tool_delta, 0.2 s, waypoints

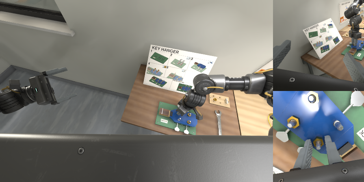R 288 687 236, 0 100 0, -77 0 -64, 27. L -292 388 266, 89 7 46, 40 39 -83, 110. Base. Camera 744, 0 87 50, 100 0 0

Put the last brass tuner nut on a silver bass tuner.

R500500499500500444500 L500500500
